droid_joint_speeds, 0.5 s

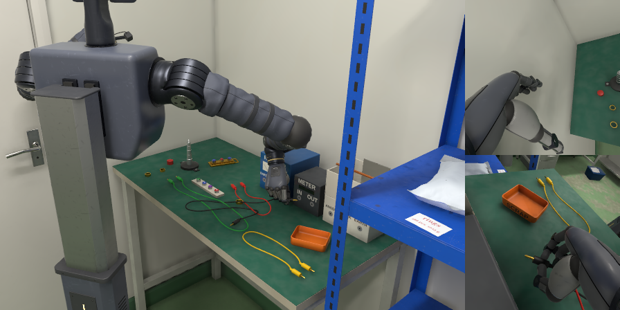R joints 43 53 -70 79 66 -101 -149, 396 -442 47, 11 -29 -95, -99 -4 -10, 1, tips 17 35 106, 19 58 107, 6 45 62, -10 42 56, -22 41 51. L joints 60 45 -35 111 50 -100 40, 560 252 404, 0 0 -100, -100 0 0, 96, tips 15 12 123, 21 -106 124, 4 -106 125, -13 -107 122, -28 -104 102. Torso joints 873. Base. Camera -917 -641 785, 88 27 -39, 29 -96 0

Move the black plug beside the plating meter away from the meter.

[-0.13, 0.04, 0.28, -0.10, 0.46, -0.03, 0.69, 1.00, 0.000, 0.000, 0.000, 0.000, 0.000, 0.000, 0.000, 0.000, 0.000, 0.000, 0.000, 0.000, 0.000, 0.000, 0.000, 0.00, 0.00, 0.00, 0.00, 0.00, 0.00, 0.00, 0.00, 0.000, 0.000, 0.000, 0.000, 0.000, 0.000, 0.000, 0.000, 0.000, 0.000, 0.000, 0.000, 0.000, 0.000, 0.000, 0.000, 0.000, 0.000, 0.000]
